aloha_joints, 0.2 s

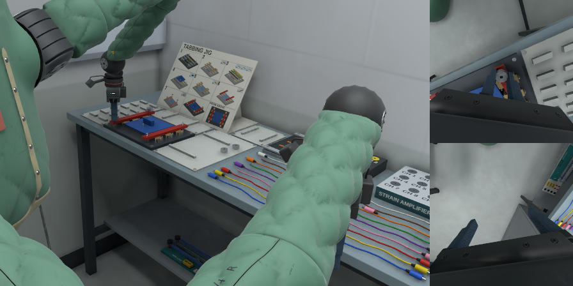R joints 82 30 -79 106 -95 98 -104, 721 -6 1073, 0 0 -100, 0 100 0, 110. L joints 130 57 99 104 -104 -44 -134, -18 910 873, 0 0 -100, -33 94 0, 23. Torso joints 724. Base. Camera 636 -672 1500, -15 91 -39, 98 19 5
[2.273, 0.998, 1.726, 1.823, -1.819, -0.770, -2.347, 0.21, 1.437, 0.523, -1.383, 1.858, -1.653, 1.714, -1.824, 1.00, 0.724, 0.000, 0.000, 0.000]

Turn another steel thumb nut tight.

[2.300, 0.999, 1.716, 1.824, -1.838, -0.754, -2.617, 0.30, 1.437, 0.523, -1.383, 1.858, -1.653, 1.714, -1.824, 1.00, 0.723, 0.000, 0.000, 0.000]
